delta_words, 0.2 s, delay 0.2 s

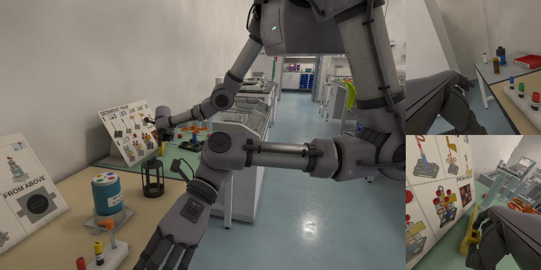R -223 425 1206, -21 98 2, 18 2 98, 8, tips 15 29 108, 22 60 109, 5 44 68, -11 40 60, -27 38 54. L -90 353 357, -45 89 -10, 22 21 95, 96, tips 15 12 123, 26 -105 124, 5 -106 125, -16 -106 122, -40 -102 103. Base. Camera 1284, 0 29 96, 100 0 0

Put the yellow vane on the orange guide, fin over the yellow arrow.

R right 1 up 12 ccw 2 close 8t502510496i499491496m500500496r500501497l500502497 B500500500
